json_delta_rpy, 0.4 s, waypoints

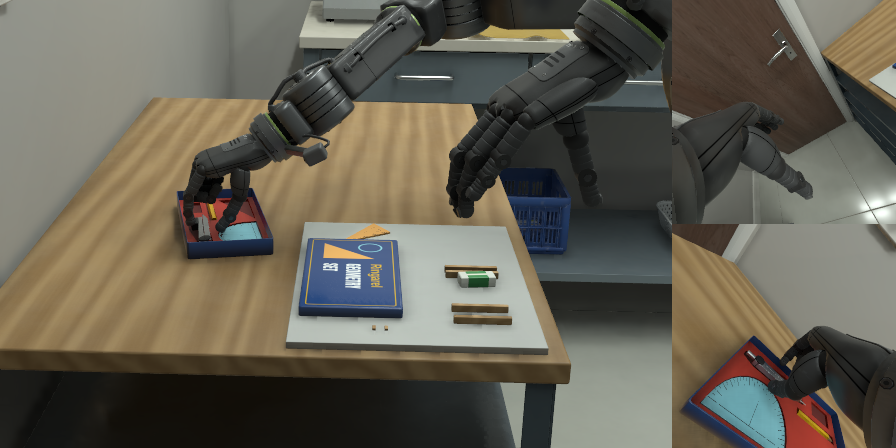R 667 -193 29, 28 -1 -96, 95 12 28, 15, tips 12 20 105, 12 58 105, 6 37 59, -9 34 52, -19 34 46. L 436 365 236, 0 0 -100, -100 0 0, 81, tips 13 10 103, 18 -89 104, 3 -90 105, -11 -90 102, -24 -88 86. Base. Camera 673 1121 486, -12 -94 -33, -99 12 2

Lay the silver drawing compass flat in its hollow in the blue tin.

{"right": {"position": {"x": 6.7, "y": 0.0, "z": 0.5}, "rotation": {"roll": 0.5, "pitch": -3.0, "yaw": 0.3}, "thumb": {"thumb_x": -0.5, "thumb_y": -0.2, "thumb_z": 0.0}, "index": {"index_x": 0.0, "index_y": -0.6, "index_z": 0.0}, "middle": {"middle_x": 0.0, "middle_y": 0.0, "middle_z": 3.2}, "ring": {"ring_x": 0.0, "ring_y": -0.6, "ring_z": 3.5}, "little": {"little_x": 0.8, "little_y": -0.5, "little_z": 2.2}}, "left": {"position": {"x": 0.3, "y": 0.1, "z": -0.3}, "rotation": {"roll": 0.0, "pitch": -0.1, "yaw": 0.0}}, "base": {"forward": 0.1, "left": -0.2, "turn_left": 0.0}}
